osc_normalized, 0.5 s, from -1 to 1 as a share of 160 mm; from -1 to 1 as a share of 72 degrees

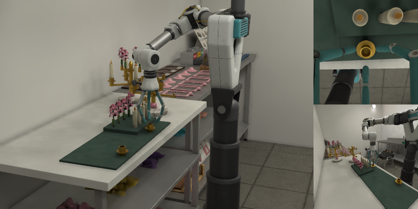R 408 -181 67, 0 0 -100, -50 -87 1, 50, tips 0 -31 199, 28 16 199, -28 16 199. Base. Camera -466 1800 728, 38 -89 -26, -92 -39 0

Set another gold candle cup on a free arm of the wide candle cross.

[0.008, -0.006, -0.048, 0.002, -0.003, 0.000, 0.52, 0.000, 0.025, 0.000, -0.023, -0.017, 0.001, 0.027, -0.013, 0.000, 0.000, 0.000, 0.000]
